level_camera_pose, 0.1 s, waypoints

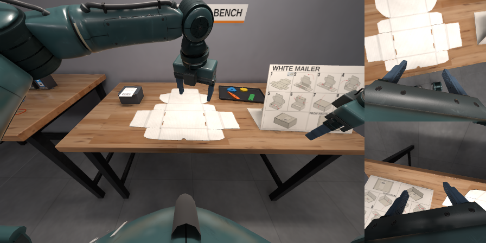R 419 245 256, 15 93 33, -92 25 -29, 88. L 44 197 384, 10 94 34, 91 5 -40, 91. Base. Head 1 40. Camera 1200, 0 64 76, 100 0 0
R605561314515593533408525471088 L511549346510594534591505460091 B500500500 E500500

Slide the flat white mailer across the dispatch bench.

R606560323519581556427550454078 L509547353522581554575521437081 B500499500
